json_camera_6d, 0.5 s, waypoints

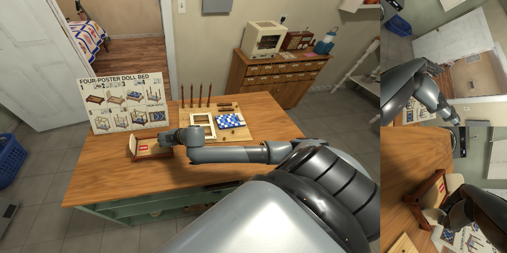R -104 61 697, -10 -4 99, -98 18 -9, 0, tips 16 38 123, 24 53 125, 6 54 124, -14 43 56. L -335 -103 126, 25 -82 52, 88 -4 -47, 96, tips 17 13 122, 29 -106 123, 6 -107 125, -18 -107 121. Base. Head -33 50. Camera 659, 0 -65 -76
{"right": {"position": [-0.104, 0.061, 0.697], "rotation": [0.171, 0.984, 0.057, -0.980, 0.175, -0.094], "gripper": 0.000, "thumb": [0.016, 0.038, 0.123], "index": [0.024, 0.053, 0.125], "middle": [0.006, 0.054, 0.124], "ring": [-0.014, 0.043, 0.056]}, "left": {"position": [-0.335, -0.103, 0.126], "rotation": [-0.405, -0.576, -0.710, 0.880, -0.037, -0.473], "gripper": 0.096, "thumb": [0.017, 0.013, 0.122], "index": [0.029, -0.106, 0.123], "middle": [0.006, -0.107, 0.125], "ring": [-0.018, -0.107, 0.121]}, "base": [0.000, 0.000, 0.000], "head": [-0.572, 0.868]}

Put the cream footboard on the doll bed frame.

{"right": {"position": [-0.097, 0.064, 0.701], "rotation": [0.112, 0.993, -0.031, -0.979, 0.105, -0.174], "gripper": 0.000, "thumb": [0.020, 0.061, 0.113], "index": [0.023, 0.039, 0.119], "middle": [0.006, 0.043, 0.119], "ring": [-0.013, 0.042, 0.057]}, "left": {"position": [-0.334, -0.103, 0.126], "rotation": [-0.405, -0.576, -0.710, 0.880, -0.037, -0.473], "gripper": 0.096, "thumb": [0.017, 0.013, 0.122], "index": [0.029, -0.106, 0.123], "middle": [0.006, -0.107, 0.125], "ring": [-0.018, -0.107, 0.121]}, "base": [0.000, 0.000, 0.000], "head": [-0.569, 0.868]}
